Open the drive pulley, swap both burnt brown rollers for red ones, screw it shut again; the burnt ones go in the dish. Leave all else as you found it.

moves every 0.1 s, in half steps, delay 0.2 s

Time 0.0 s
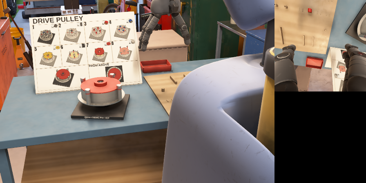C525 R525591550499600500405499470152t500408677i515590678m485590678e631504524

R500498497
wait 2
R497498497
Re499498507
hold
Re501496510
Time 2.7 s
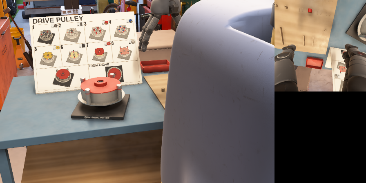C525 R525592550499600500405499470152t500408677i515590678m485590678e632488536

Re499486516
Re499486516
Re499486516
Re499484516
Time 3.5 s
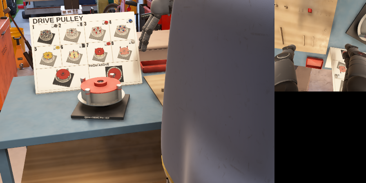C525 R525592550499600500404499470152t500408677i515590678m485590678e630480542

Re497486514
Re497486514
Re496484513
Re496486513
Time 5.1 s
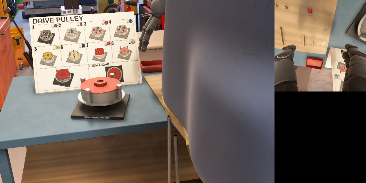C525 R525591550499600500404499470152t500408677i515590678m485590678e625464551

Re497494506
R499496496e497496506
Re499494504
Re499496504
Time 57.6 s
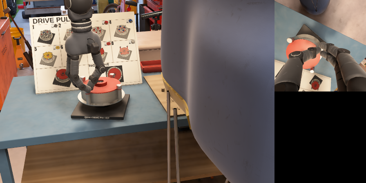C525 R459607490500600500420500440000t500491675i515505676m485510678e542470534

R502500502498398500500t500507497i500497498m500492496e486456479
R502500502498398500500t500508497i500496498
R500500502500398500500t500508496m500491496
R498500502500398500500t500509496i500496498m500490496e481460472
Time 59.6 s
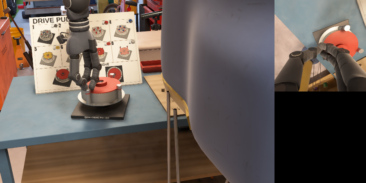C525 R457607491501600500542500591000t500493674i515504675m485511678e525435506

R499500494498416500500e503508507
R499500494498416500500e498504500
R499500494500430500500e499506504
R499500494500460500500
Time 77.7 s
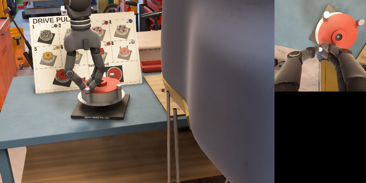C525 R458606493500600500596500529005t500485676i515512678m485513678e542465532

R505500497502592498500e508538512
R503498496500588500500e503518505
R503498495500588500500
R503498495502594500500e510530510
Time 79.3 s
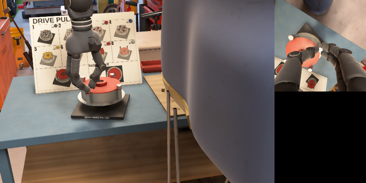C525 R459606490500600501415500448005t500485676i515512678m485512678e549495540

R496500497502590500500e494498499
R496504497500592500500
R496498499502596500500
R498500500500584500500
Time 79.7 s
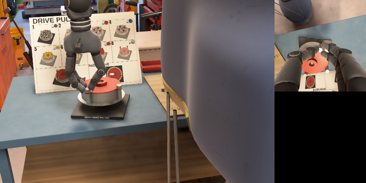C525 R458606490500600500401500515005t500485676i515512678m485512678e549497540

R498500500500548500500
hold
hold
Rt500502500i500497500m500498500e496486499
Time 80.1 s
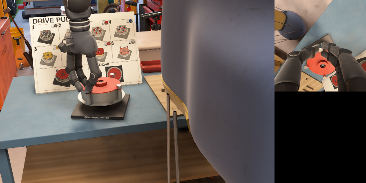C525 R457607490500600500424500565005t500485676i515512678m485513678e549502540

R498498498502494500500t500505500i500495500m500495500e494476499
R500498498500480500500i500495500e496468499
R501498496498464500500t500501500i500499500m500498500
R503500496498436500500t500504498i500497498m500496498e500490502
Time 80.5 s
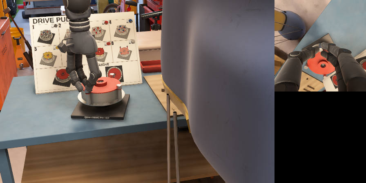C525 R457607490500600501424500565001t500487677i515510678m485512678e548499540

R505504495500412500500t500504498i500497498m500496498
R505500495500402500500t500504498
R505498497498398500500t500504498i500498499m500495498
R505498497498398500500t500505498i500497499m500494497e498462498
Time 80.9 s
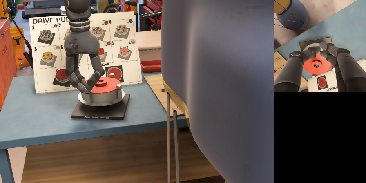C525 R458607490500600500403500526000t500490676i515506677m485511678e548494539

R505500497498398500500t500505498m500493497
R504500499500398500500t500505498i500497499
R502500498498398500500t500506498i500496499m500492497
R502500500498398500500t500506497i500496498e495460493
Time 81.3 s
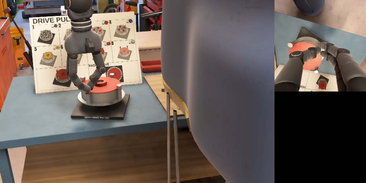C525 R459607490500600500411500454000t500492675i515505676m485511678e547486539

R502500500498398500500t500507497i500496498m500492497
R500500502500398500500t500508496i500496498m500491496
R500500502500398500500t500509496i500495498
R498500502500398500500m500490495e490460488
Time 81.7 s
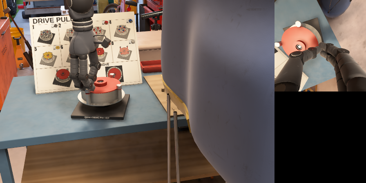C525 R459606491500600500467500406000t500492675i515504676m485510678e546478537

R498500502498398500500t500510495i500495497
R496500501498398500500
R496500499500400500500e482460478
R496500499500400500500
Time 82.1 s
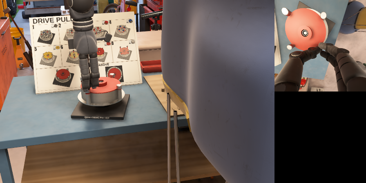C525 R459607492500600500540500408000t500492675i515504676m485510678e544469534

R495500497500398500500
R495500497498398500500e479460473
R495500495498396500500
R495500495500394500500
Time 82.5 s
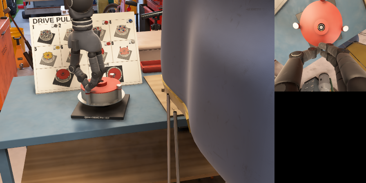C525 R459607493500600501592500460000t500492674i515504675m485511678e540460530

R495500493500394500500e475458464
R495500493500394500500
R497500493498394500500
R497498493498394500500
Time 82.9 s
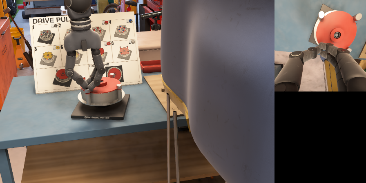C525 R457607493500600500594500535000t500492674i515504675m485511678e535450522

R497498493500394500500e471460453
R500498492500394500500
R500498492500394500500
R501498494498400500500
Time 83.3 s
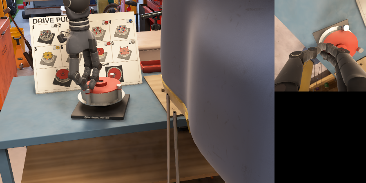C525 R457607492500600500542500591000t500492674i515504675m485511678e529441513

R501498494498408500500e492496490
R501500494500416500500e502508509
R503500496500442500500
R500498498500474500500
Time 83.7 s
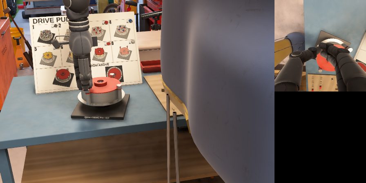C525 R457607490500600500470500595000t500493674i515504675m485511678e525435506

hold
hold
R500498498500502500500t500508496i500495498m500489496e507514516
R500496498500508500500t500504498i500499500m500493497e514524529
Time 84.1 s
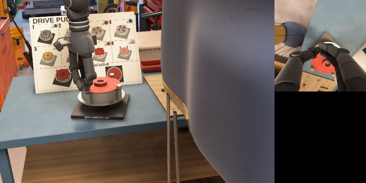C525 R457607490500600500446500584000t500492674i515504675m485511678e525435505

R500496500500528500500t500497501i500505502m500498499e528544553
R500496500500550500500t500494502i500509502m500502500e537562569
R502498500500574500500t500494502
R502498500502594500500i500505501
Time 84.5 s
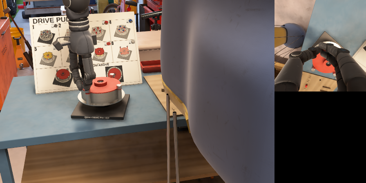C525 R457606490500600500450500586000t500492674i515504676m485511678e528439511

R500498500502604500500
R502498502502604500500
R502498502502604500500
R502498502502604500500
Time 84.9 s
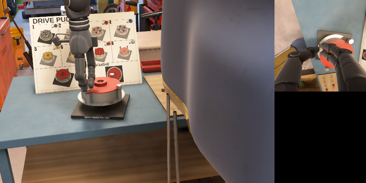C525 R457606491500600500515500599004t500486676i515513678m485513678e535450522

R504500501502604500500
R506500499500604500500
R504498499500604500500
R505498497502604498500
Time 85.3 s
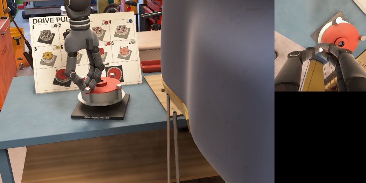C525 R457606492500600500580500560004t500486676i515513678m485513678e540461530

R505498497502602498500e511542516
R503498495502598500500
R503498496502592500500e508526510
R505500497500586500500e505518505
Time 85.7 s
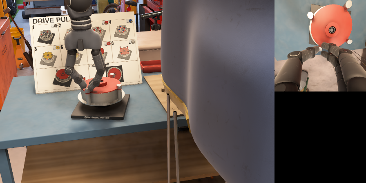C525 R458606492500600500599500488004t500486676i515513678m485513678e544471535

R503498496500588500500
R503498495500596500500
R502498492502600500500e506542509
R502498492502600498500e505534507
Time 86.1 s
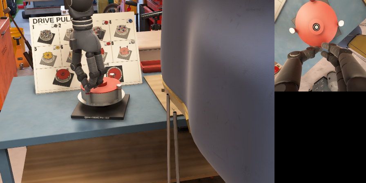C525 R459606492500600500577500436004t500486676i515513678m485513678e546476537

R502500492500600498500
R499500494502600500500
R497498493502600500500
R497498493500600500500
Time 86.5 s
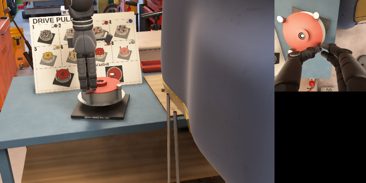C525 R459606491500600500505500400004t500486676i515513678m485513678e548484539

R499498494500600500500
R497498493502598500500e502528502
R495500493502596498500
R495498495502592498500
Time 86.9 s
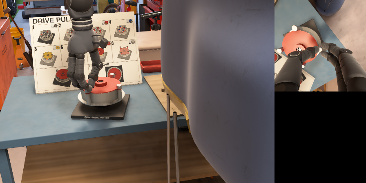C525 R459606491500600500443500418004t500486676i515513678m485513678e550493540

R495498497502590500500
R496500497500588500500e496484499
R496498497500588500500
R496496499502592500500
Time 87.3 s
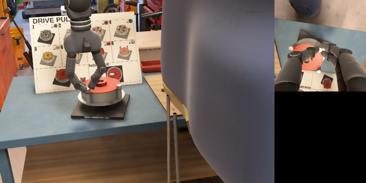C525 R458606490500600500402500481004t500486676i515513678m485513678e549499540

R496502499502596500500e504532501
R498500502502586500500
R498500500500550500500
R500502498500518500500
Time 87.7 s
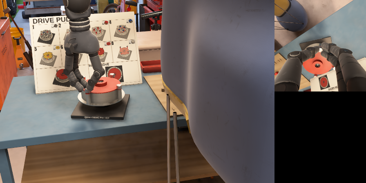C525 R457606490500600500412500547004t500486676i515513678m485513678e548499540

hold
hold
R501498496500496500500t500505500i500496500m500495500e498492500
R501500496500492500500e496478499
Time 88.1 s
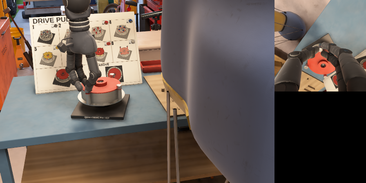C525 R457606490500600500425500566004t500486676i515513678m485513678e549501540

R500500498500482500500t500505500i500495500m500500499e496464499
R501500496500466500500t500502499i500499499m500497498
R503500496500438500500t500504498i500498499m500495498
R503500496498412500500
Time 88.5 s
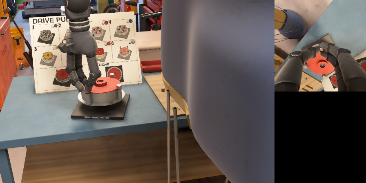C525 R457606490500600500421500561000t500489677i515509678m485512679e548496539

R503500496498400500500t500504498m500494498
R505500497498398500500t500505498i500498499m500494498
R505500497498398500500m500494498
R505500497498398500500t500505498i500498499m500493498
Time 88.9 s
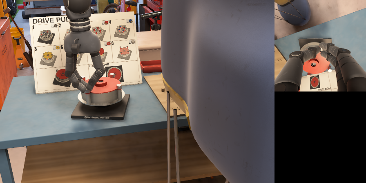C525 R458606490500600500400500508000t500490676i515507677m485511678e547491539

R504500499500398500500t500506497i500498499m500493497
R502500498500398500500e495466495
R502500498498398500500t500506497i500497498m500492496
R502500500498398500500e495460493
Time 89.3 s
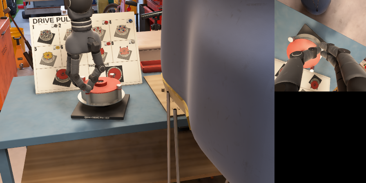C525 R459606490500600501421501438000t500492675i515507676m485511678e547485538

R502500500498398500500t500508496i500496498m500491496
R500500500498398500500t500509496m500490496
R498500502498398500500i500496499e490462488
R498500500498398500500t500510495i500495498m500489495
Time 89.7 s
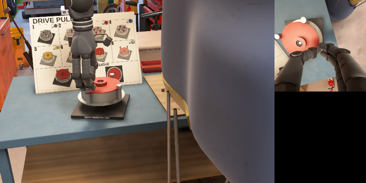C525 R459606491500600501485501401000t500492675i515505675m485510678e545476537

R498500500500398500500
R496500499500398500500e486456481
R496500499498398500500
R495500497498398500500
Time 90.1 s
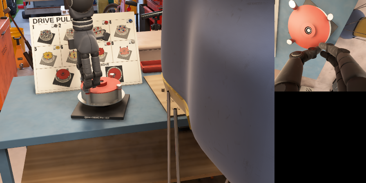C525 R459606492500600501556500417000t500492675i515504675m485510678e543467533

R495500497500400500500e479460473
R495500495500398500500
R495500495498396500500
R495500495498394500500e476460467
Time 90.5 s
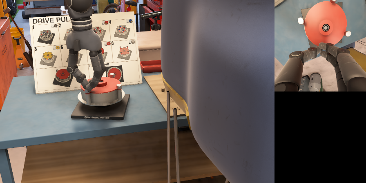C525 R458606493500600500597500478000t500492675i515504675m485511678e539457528

R497500495500394500500
R497500493500394500500
R497500493498394500500e472462458
R497500493498394500500
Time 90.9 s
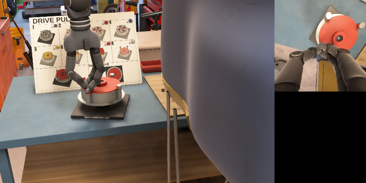C525 R457606492500600500585500552000t500492674i515504675m485511678e533447520

R499500494500394500500
R499500494500394500500
R501500494498400500500
R501500494498408500500e495496493
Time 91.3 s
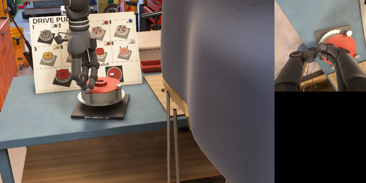C525 R457607491500600501524499597000t500493674i515504675m485511678e527438510

R501500494498416500500e504508509
R503500496500442500500
R502500498500474500500
hold
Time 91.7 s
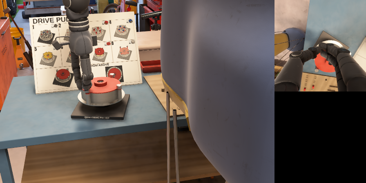C525 R457607490500600500456500590000t500492674i515504675m485511678e525435506

hold
Rm500489496
Rt500505498i500500499m500493497
Rt500498501i500505502m500498499
Rt500494502i500508503m500502500
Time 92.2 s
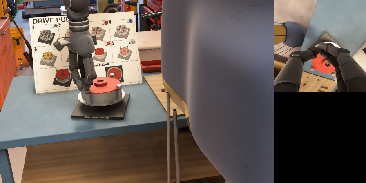C525 R457607490500600500446500584000t500492674i515504675m485511678e525434505

R500496498t500493502e505510513
R501486496t500492502e517512526
R501476496t500494502e527514536
R502472500500508500500t500499500e528512534
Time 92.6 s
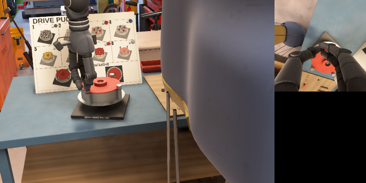C525 R457606490500600500446500584000t500489675i515511678m485512678e525435506

R504476499500524500500t500501500e531522541
R510484500500550500500e535534550
R514490503502574500500t500501500e533536548
R516492503502590500500
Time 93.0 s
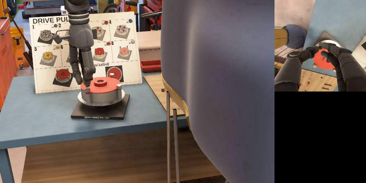C525 R457601490500600500457500590005t500485677i515512678m485513678e531437513

R518492504502600500500
R518494502500604500500
R518496502500606500500
R518498504500604498500
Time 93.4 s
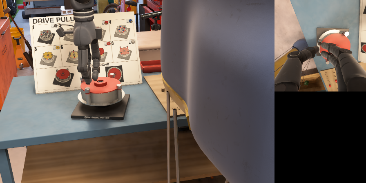C525 R461600492500600500523500597005t500485677i515512678m485513678e539445523

R516498503502602498500e525538529
R516498503502602500500e525536528
R516498501502602500500
R516498503500600500500
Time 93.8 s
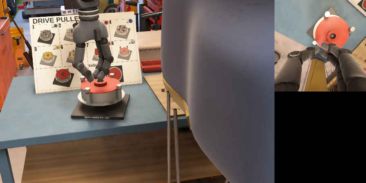C525 R464599493500600500584500554005t500485677i515512678m485513678e546453531

R516498503500600500500
R515498505502600498500e524538523
R514498503502596498500e512516511
R512498502502590500500e513510509
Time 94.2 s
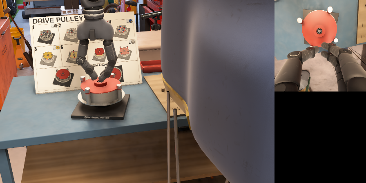C525 R467599494499600500600501492005t500485677i515512678m485513678e552462538

R511498504502588500500e520520514
R513498505500592500500e525534519
R515498505500598500500e525538519
R515498507500602498500e525538519
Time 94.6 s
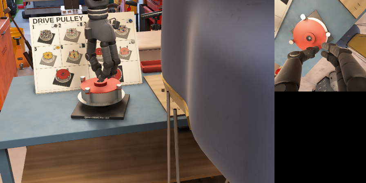C525 R471599495499600501566501425005t500485677i515512678m485513678e556466540

R515500505500602498500e523538517
R516500503502600500500e524534515
R516500503502600500500e525534515
R516498503500600500500e522536513
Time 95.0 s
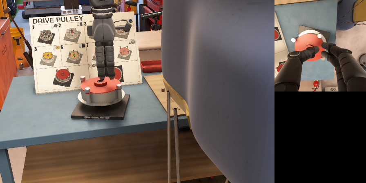C525 R474599497500600500498500400005t500485677i515512678m485513678e561473544

R515498507500602498500e522532513
R517500506500602498500
R516500503502600500500
R517500506502600500500
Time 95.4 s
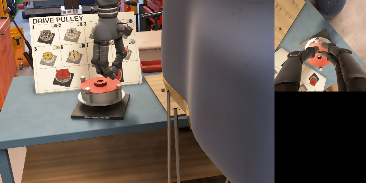C525 R478599499500600500430500428005t500485677i515512678m485513678e566480547

R515500505502598500500e521528508
R516500503500594498500e515504505
R514500503500590500500e508466500
R514500503502590500500e505432497
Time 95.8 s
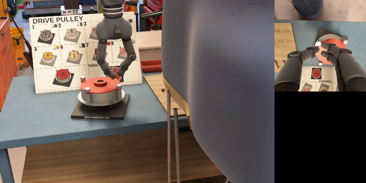C525 R482599501500600500400500493005t500485677i515512678m485513678e571486550

R514498503502586500500e505448497
R510502502500564500500e512488502
R506504501498538500500
R504502501500518500500
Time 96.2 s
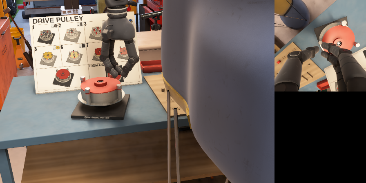C525 R485600501500600501415500553005t500485677i515512678m485513678e572477549

hold
hold
hold
hold
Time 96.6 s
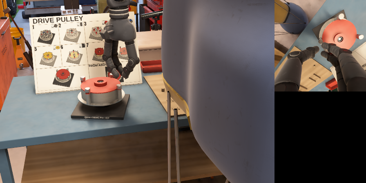C525 R486601502500600500422500563005t500485677i515512678m485513678e574478550

hold
R496498497
hold
hold
R497498495
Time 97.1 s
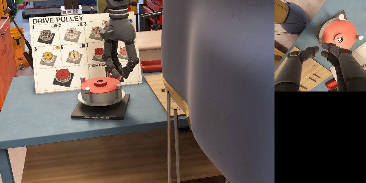C525 R485601502500600500422500563005t500485677i515512678m485513678e573478549

R493502493
R490508488
R486518481
R482526476
